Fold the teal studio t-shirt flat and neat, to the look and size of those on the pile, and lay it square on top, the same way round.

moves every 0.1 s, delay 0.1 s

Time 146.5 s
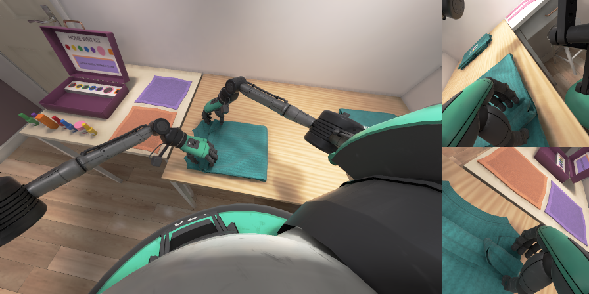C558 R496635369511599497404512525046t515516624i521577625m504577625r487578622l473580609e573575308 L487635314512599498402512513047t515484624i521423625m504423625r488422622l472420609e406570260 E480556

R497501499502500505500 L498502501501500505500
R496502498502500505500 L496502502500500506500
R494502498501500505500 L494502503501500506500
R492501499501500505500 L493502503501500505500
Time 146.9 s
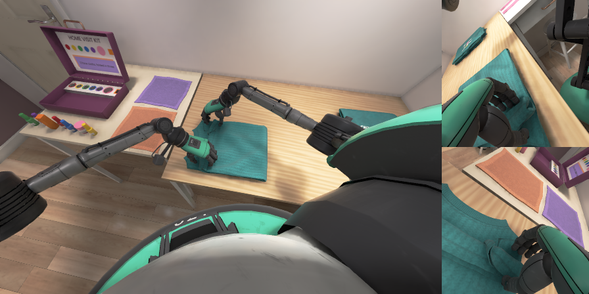C558 R494636368504600499403504525046t515516624i521577625m504577625r487578622l473580609e575576306 L485636315504600499401504514047t515484624i521423625m504423625r488422622l472420609e406568262 E480556

R490501500501500504500 L491502502
R488501500 L489501502500500501500
R486500501 L487500503
R484500501 L485500503
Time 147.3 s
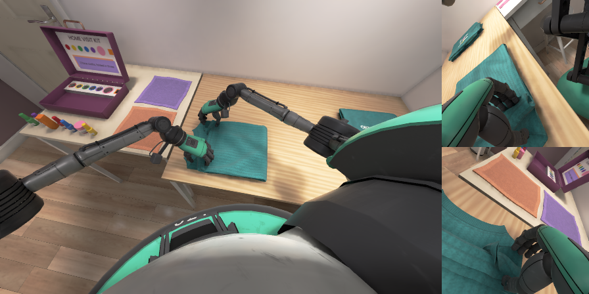C558 R490636368500600500403500525047t515516624i521577625m504577625r487578622l473580609e573578306 L481636316500600500401500514047t515484624i521423625m504422625r488422622l472420609e406567262 E480556

R482501502 L483500504
R481500503 L481500504
R480500503 L481500504
R480500503 L481501503
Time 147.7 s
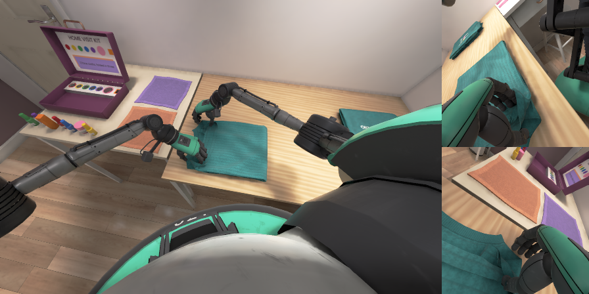C558 R483636369500600500403500525047t515516624i521577625m504577625r487578622l473580609e567578307 L474637318500600500401500514047t515484624i521423625m504422625r488422622l472420609e403566260 E480556

R481500503 L481501503
R483500503 L482500503e494495498
R485499503 L484499503
R486499503 L486499502
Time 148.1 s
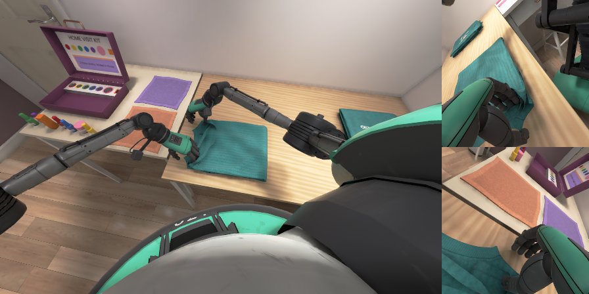C558 R475637370500600500403500525047t515516624i521577625m504577625r487578622l473580609e560578309 L467637319501600500401501514047t515484624i521423625m504422625r488422622l472420609e401565258 E480556

R489498502 L488499502500499500500
R491496502 L490497502500498500500
R493492502 L491491501500497501500
R494486502e498493506 L492485501500497501500
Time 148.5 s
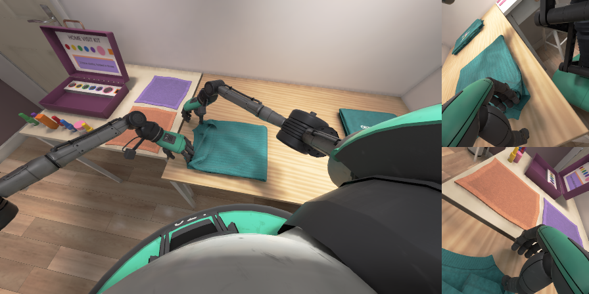C558 R471636371500600500403500525046t515516624i521577625m504577625r487578622l473580609e555577310 L462636320501600500401501512047t515484624i521423625m504422625r488422622l472420609e399564257 E480556

R496482502 L494481501500496500500
R498481501 L496481500500496500500
R500483500 L498481500500494500500
R501483500500499500500 L500482499500492500500
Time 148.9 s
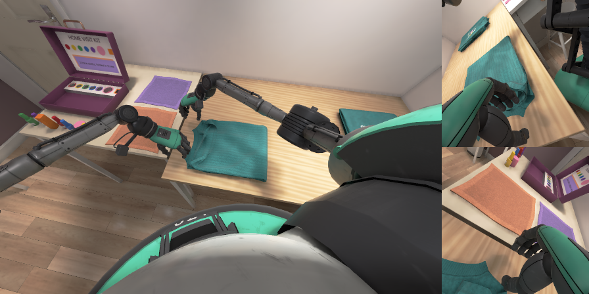C558 R469629372500600500403500525046t515516624i521577625m504577625r487578622l473580609e555574312 L459629320500600500400500506047t515484624i521423625m504422625r488422622l472420609e396561255 E480556

R504484500 L501483499500491500500
R506485500500498500500 L501484498500491500500
R508486500 L502484497500491500500
R509487500 L503484497500491499500
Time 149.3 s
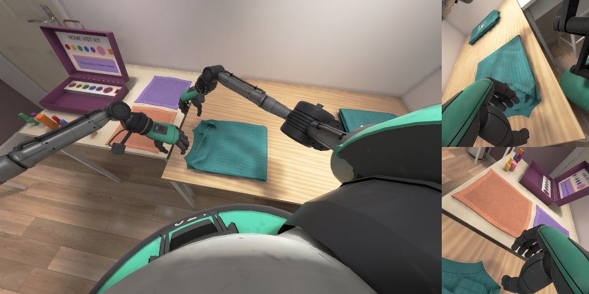C558 R471622372500600500403500523046t515516624i521577625m504577625r487578622l473580609e557573313 L459622320500600500400500494047t515484624i521423625m504422625r488422622l472420609e393559252 E480556

R511487500500499500500 L503485497500492499500e493491495
R511488499499498500500 L503485497500493500500
R511488500 L504486496500493500500
R511489500500499500500 L504487496500493500500
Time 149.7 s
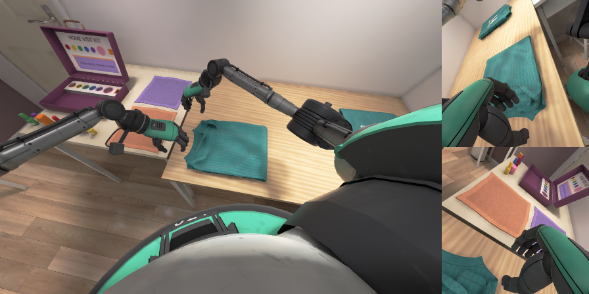C558 R475617372500600500402500522046t515516624i521577625m504577625r487578622l473580609e561572314 L461616319500600500402500482047t515484624i521423625m504422625r488422622l472420609e389555250 E480556

R511490500500499500500 L504488497500494500500
R510491499 L504489497500495500500
R507494499 L503493498
hold
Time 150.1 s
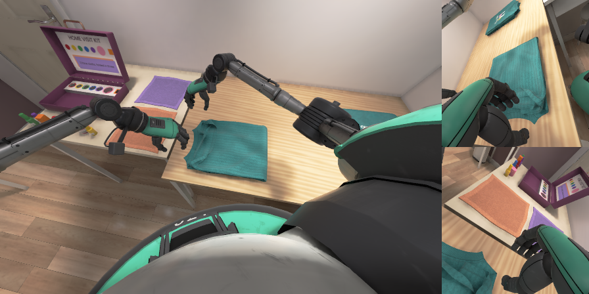C558 R479613372500600500402500521046t515516624i521577625m504577625r487578622l473580609e565570314 L462611317500600500403500474047t515484624i521423625m504422625r488422622l472420609e388553248 E480556

hold
hold
R502501499500497500500t500503500r500498500l500498500 L501501500500501498500t500495501i500505500m500505500r500505500l500505500
R506502498500495500500t500510499i500496500m500498500 L501502500500502496500
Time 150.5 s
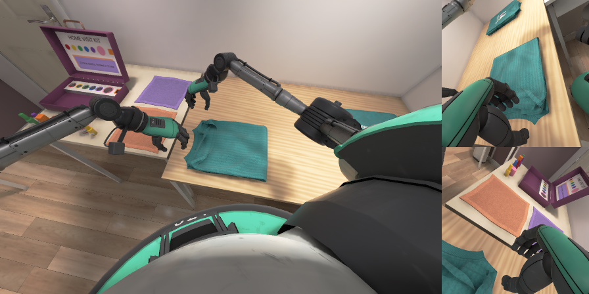C558 R480613372500600500402500520046t515516624i521577625m504577625r487578622l473579609e566570314 L463611317500600500403500474046t515484624i521423625m504423625r488423622l472420609e388553248 E480556

R508503497500494500500t500503500i500499500m500499500 L502503501500503495500t500495500r500504500
R509504497500494500500t501509499i500495500m500497500 L502504501501504495500t500495499i500503499
R510505497500493500500t500496500i500501500m500499500 L502505501501504494500t500499500i500501500
R511505497500492500500 L502506500501504493500
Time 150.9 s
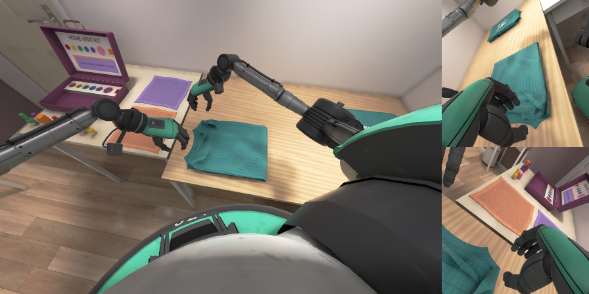C558 R483615371500600500401500512036t515524624i521574625m504575625r487576622l473578609e567571313 L464612318507600501403507479035t515478624i521429625m504427625r488427622l472425609e388555248 E480556

R510505496500492500500i500502500 L502506500500505492500i500499500
R510505496500491500500 L502507500501505492500i500499500
R511506496500490500500 L502507501501505492500
R511507496500490500500 L503509501501505492500
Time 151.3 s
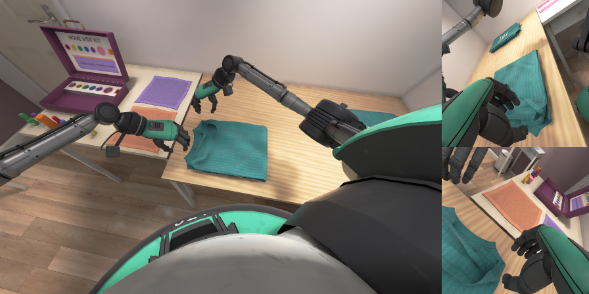C558 R487617369500600500400500499042t515518624i521576625m504575625r487576622l473578609e569571312 L465615318519598501403518485036t515479625i521428625m504427625r488427622l472425609e389559247 E480556

R510508497500490500500 L504509501501506491500
R510508497500490500500 L504510500501506491500
R508507497500489500500 L503510500501506491500
R508508497500489499500 L503510500501506491500
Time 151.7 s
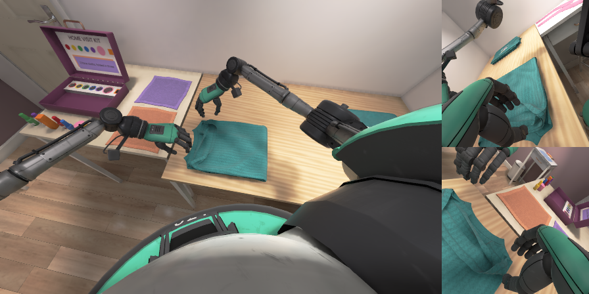C558 R491620368500600500401500485042t515518624i521576625m504575625r487576622l473578609e569571312 L467619318531595500405531493036t515479625i521428625m504427625r488427622l472425609e392564247 E480556

R506508497500489500500 L503511500501506491500
R506509498500489500500 L504512500501506491500
R504509498500489500500 L504513500501505493500
R502509499500490500500 L504514500500504495500
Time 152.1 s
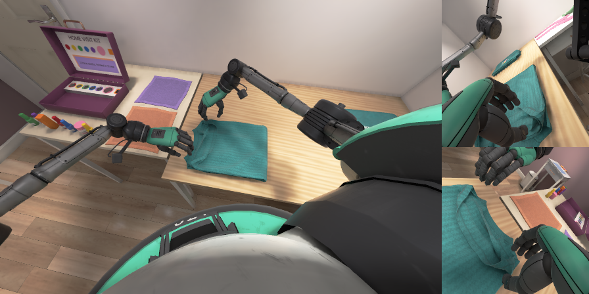C558 R494624367500600500405500469042t515518624i521576625m504575625r487576622l473578609e568571313 L469623318543590499410543502036t515479625i521428625m504427625r488427622l472425609e396570248 E480556

R502509499500493500500 L504515499500503496500e509506506
R501508499500495500500 L504515499500503496500
R501509499500497500500 L505513499500502497500
R500509500500497500500 L505511499500502497500
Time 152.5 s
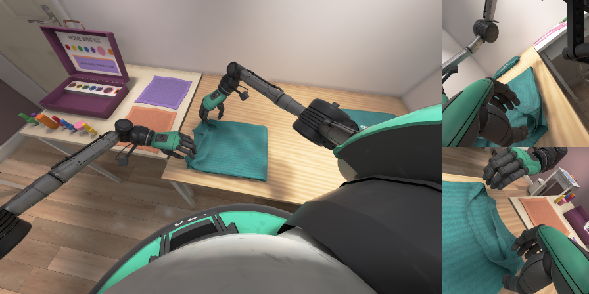C558 R495628366500600500408500460042t515518624i521576625m504575625r487576622l473578609e565571313 L470629318548587497413548506036t515479625i521428625m504427625r488427622l472425609e401573250 E480556

R501509500 L506507499
R500509500500497500500 L506505499
R500509499 L506503499
R500508499500498500500 L507503499
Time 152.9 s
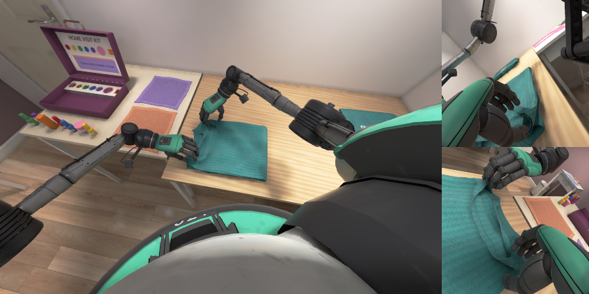C558 R495632366500600500410500456042t515518624i521576625m504575625r487576622l473578609e562572313 L473632317550586496414550507036t515479625i521428625m504427625r488427622l472425609e403575251 E480556

R501508499500498500500 L507502499
R501507500500497500500 L507501498
R500506500 L506500498
R500505500 L505500499
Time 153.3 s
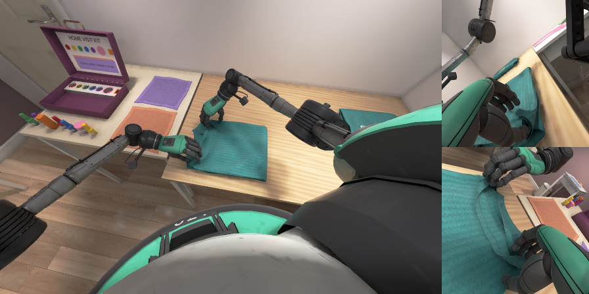C558 R495635366500600500412500453042t515518624i521576625m504575625r487576622l473578609e560572313 L476633317550587496414550507036t515479625i521428625m504427625r488427622l472425609e404576251 E480556

R500504500500499500500
L501500500
hold
hold
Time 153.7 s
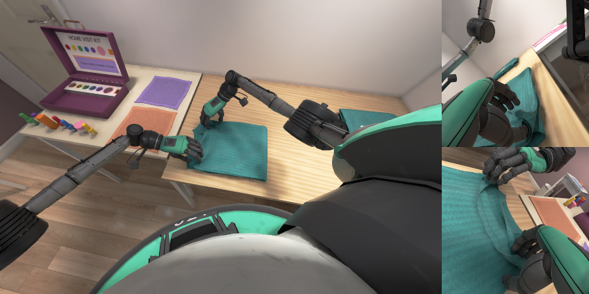C558 R495637366500600500412500452042t515518624i521576625m504575625r487576622l473578609e559572313 L477633317550587496414550507036t515479625i521428625m504427625r488427622l472425609e405576251 E480556

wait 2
Rt500505500i500496500m500495500r500495500l500496500 L501500499t500494500i500504500m500505500r500505500l501506500
R499500499
Ri500496500m500495500r500495500l500496500 L501501500t500494500i500504500m500505500r500505500l500506500
R499500499t500504500i500496500m500495500r500495500l500496500 L501500500t500495500i500504500m500505500r500505500l500505500
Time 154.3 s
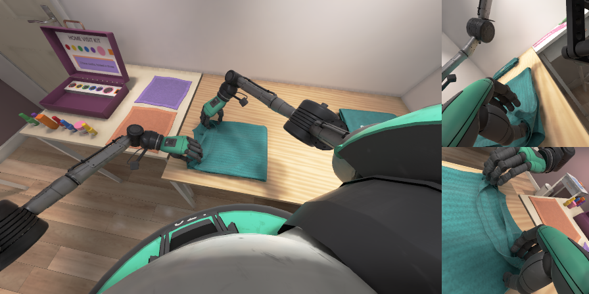C558 R495636366500600500412500453034t515522624i521572625m504571625r487572622l473574609e559572313 L477633317550587496414550507028t515474625i521431625m504432625r488431622l473430609e405577251 E480556

R499500499i500496500m500495500r500495500l500496500 L502500500t500495500i500504500m500505500r500505500l500505500
Rt500503500i500496500m500495500r500495500l500496500 Lt500495500i500504500m500505500r500505500l500505500
R499500499t500503500i500496500m500495500r500495500l500495500 L501501499t500495500i500505500m500505500r500505500l500504500
Rt500503500i500496500m500495500r500495500l500495500 L501501499t500495500i500504500m500505500r500505500l500504500
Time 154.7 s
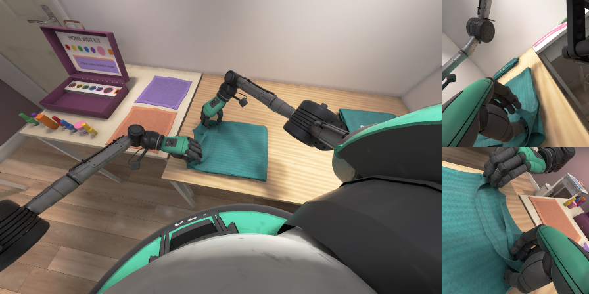C558 R494637366500600500412500453026t515525624i521568625m504565625r487566622l473570609e559572313 L477634317550587496414550507017t515468625i521436625m504437625r488437622l472436609e405577251 E480556

R499500499t500504500i500496500m500495500r500495500l500495500 Lt500495500i500505500m500505500r500505500l500504500
R499500500t500504500i500495500m500495500r500494500l500495500 L502500500t500495500i500505500m500505500r500505500l500504500
R499500500t500504500i500495500m500495500r500494500l500495500 Lt500495500i500505500m500505500r500505500l500504500
R499500500t500504500i500495500m500495500r500494500l500495500 L502500500t500495500i500505500m500505500r500505500l500504500
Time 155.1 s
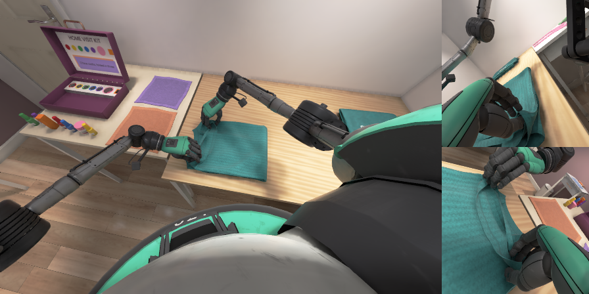C558 R494637366500600500412500453017t515530624i521563625m504559625r487560622l473563609e559572313 L478634317550587496414550507005t515463625i521441625m504443626r488443622l472441609e405577251 E480556

R499500499t500504500i500495500m500495500r500494500l500495500 Lt500494500i500505500m500506500r500505500l500504500
Rt500504500i500495500m500495500r500494500l499495500 Lt500493500i500505500m500506500r500505500l500504500
Rt500504500i500495500m500495500r500494500l500495500 Li500506499m500506499r500506500l500505500
R500499500t500505500i500494500m500495500r500494499l500495500 Lt500494499i500507499l500505500
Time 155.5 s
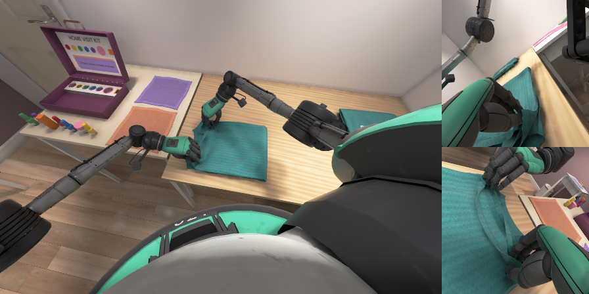C558 R493637366500600500412500453007t515534624i521557626m504553625r487553622l472557609e559572313 L478634317550587496414550507000t515459626i521445626m504450626r488449622l472446609e405577251 E480556

Rt499505500i500494500m500494500r500495499l500494500 Li500508498l500505500
Rt499505500i500494500l500494500 Lt500493498i500504499
Rt500506500i500494499 Lt501487496i499506498m500503499
Rt500507499i500494498 Lt501481494i498509496m500504498
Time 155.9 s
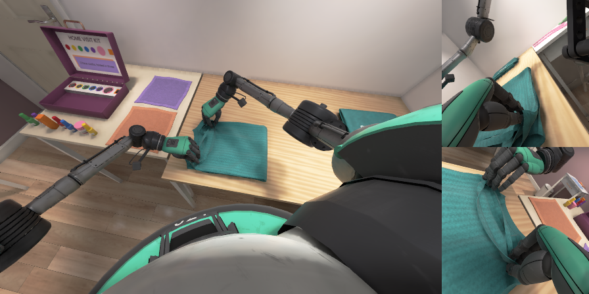C558 R493636366500600500412500453000t515537625i521552626m504548626r487548621l472550610e559572313 L478634317550587496414550507000t515459626i522446627m504452625r488453622l472451609e405577251 E480556

Ri500497499 Lt502479493i498511496m501505498
Rt500510497i499494498m501496498 Lm501504498
Rt501515495i499491497m501495497
R500500500500501500500t501518493i499489496m501494497 Lt502481493
R499499500500503500500 L499499499
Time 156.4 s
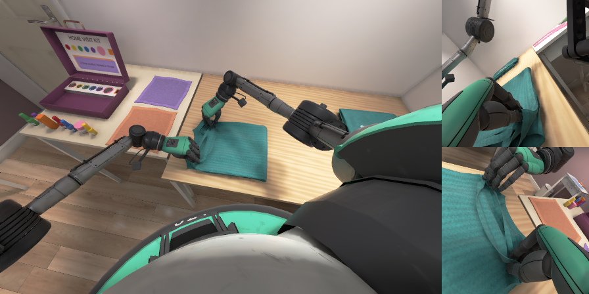C558 R493636366500600500412500453000t515538625i521550626m504548626r487548621l473549609e559572313 L478634317550587496414550507000t515456625i521445627m504452626r488453622l472451609e405577251 E480556

R498498501500504500500 L499499499500500501500
R497496501500506500500t501518494 L499498499
R496495502500507500500 L499497500500500502500
R495495502500507500500 L498498499
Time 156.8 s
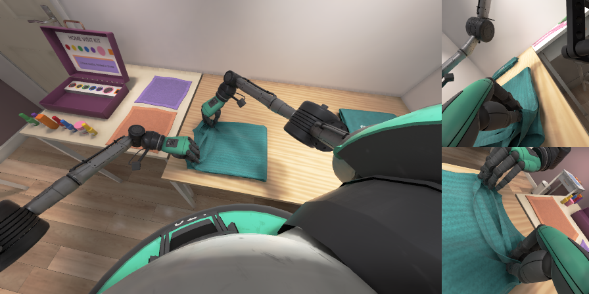C558 R493636366500600500410500457000t516538625i522549625m504548626r487547621l473549609e560573313 L478634316549587496413549507000t515456625i521445627m504452626r488453622l472451609e405577251 E480556

R495495502500508500500 L498498499500500502500
R495495502500509500500e507499500 L497498499
R496495502500509500500 L498497499500500502500
R495495502500508500500 L498497499
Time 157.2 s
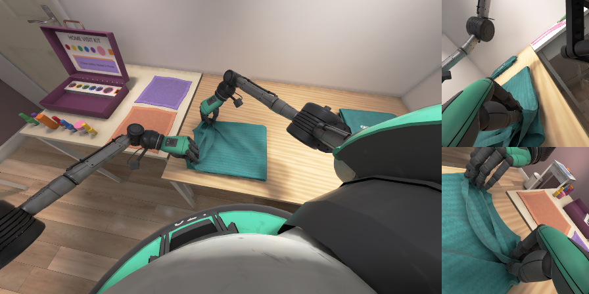C558 R491634367500600500405500468000t516539625i523550625m504548626r487547621l473549609e562573312 L477633316547588496412547507000t515456625i521445627m504452626r488453622l472451609e404576251 E480556

R495495502500508500500 L498497499500500502500
R496495502500507500500
R496496502500507500500 L499498500
R497497502500506500500 L498498500500500501500
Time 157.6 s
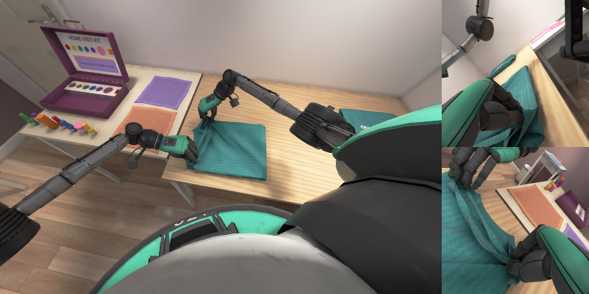C558 R489632368500600500402500479000t516539625i523550625m504548626r487547621l473549609e563573312 L476632316545589496411545507000t515456625i521445627m504452626r488453622l472451609e403575251 E480556

R497497501500505500500
hold
hold
hold
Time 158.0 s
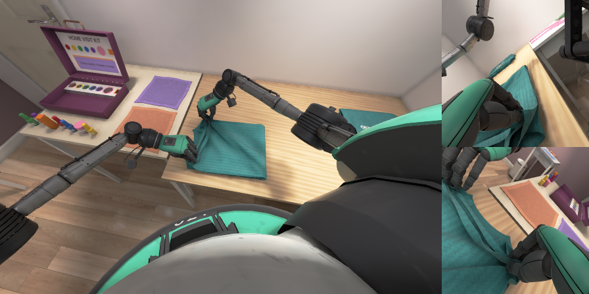C558 R488631368500600500401500486000t516539625i523550625m504548626r487547621l473549609e564573312 L476631316544590496411544507000t515456625i521445627m504452626r488453622l472451609e402574251 E480556

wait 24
R500500500500501498500 L500500499
R499501501500503495500 L500501499500501498500
R498502501500504493500 L499502499500501497500
R498502501500505492500 L499502500500501496500
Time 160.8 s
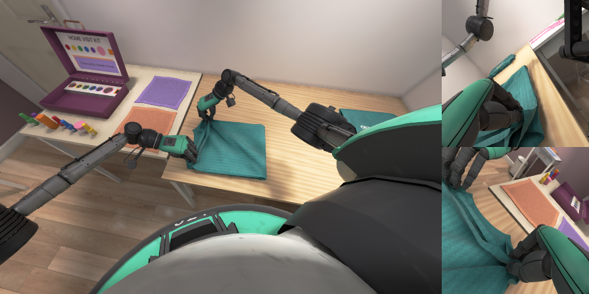C558 R488631369503600500401503488000t516539625i523550625m504548626r487547621l473549609e564573312 L476632316545589496411545507000t515456625i521445627m504452626r488453622l472451609e402575250 E480556

R499502501500505492500 L499502500500500495500
R499502502500506491500 L500502499500500495500
R499503502500506490500 L500502499499501495500
R499503502500506489500 L499502499499501495500
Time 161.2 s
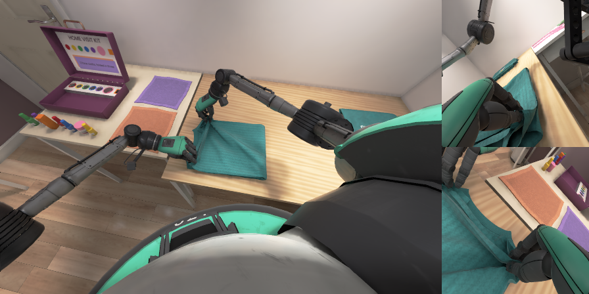C558 R488632369515599499401515495000t516539625i523550625m504548626r487547621l473549609e561571314 L476633316551586496414551508000t515456625i521445627m504452626r488453622l472451609e404577250 E480556

R499503502500506489500 L498503500499501495500
R498504502500507489500 L499503499499501495500
R498503502500506490500 L500503499500501495500
R499503502500506490500 L499503499500500495500
